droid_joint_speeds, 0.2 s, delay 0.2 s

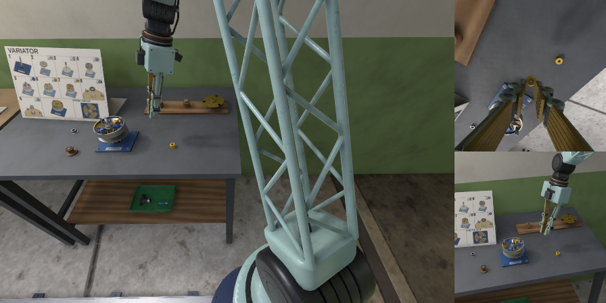R joints 8 27 108 24 49 -106, 727 12 137, 1 31 -95, -99 13 3, 19. Torso joints 28. Base. Camera 44 163 607, 55 -40 -74, -59 -81 0

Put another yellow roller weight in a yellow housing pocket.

[0.02, 0.19, 0.10, 1.09, 0.35, -0.54, 0.92, 0.000, 0.000, 0.000, 0.00]
